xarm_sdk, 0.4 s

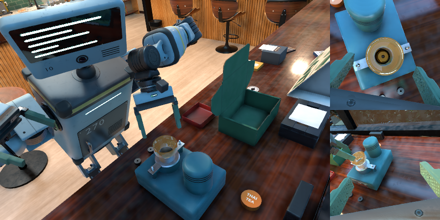R 344 -283 322, 77 49 -42, 51 -86 -7, 110. L 477 -4 217, 36 -22 -90, -53 -85 0, 98. Base. Camera 846 -325 650, -58 55 -60, 74 66 -12
right.set_servo_cartesian([344.0, -282.9, 322.2, -171.2, -64.7, 22.6])
right.set_gripper_position(850)
left.set_servo_cartesian([476.6, -4.0, 216.7, -180.0, -25.2, -31.8])
left.set_gripper_position(754)
base.move(0.0, 0.0, 0.0)

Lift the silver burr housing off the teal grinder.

right.set_servo_cartesian([344.1, -282.9, 322.1, -171.2, -64.7, 22.6])
left.set_servo_cartesian([491.5, -14.0, 189.6, -179.9, -25.2, -31.8])
base.move(-0.1, 0.2, 0.0)
